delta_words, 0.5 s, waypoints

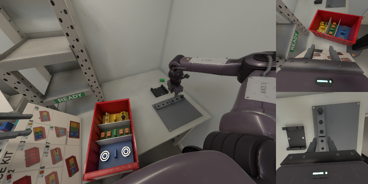R 280 522 498, 24 96 14, 42 2 -91, 36. L -387 309 147, 46 77 45, 46 23 -86, 50. Base. Head -24 45. Camera 645, 0 71 70, 100 0 0

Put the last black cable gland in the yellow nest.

R right 113 down 31 away 54 tipaway 3 ccw 27 tipright 6 L right 1 tipaway 0 B500500500 E501500
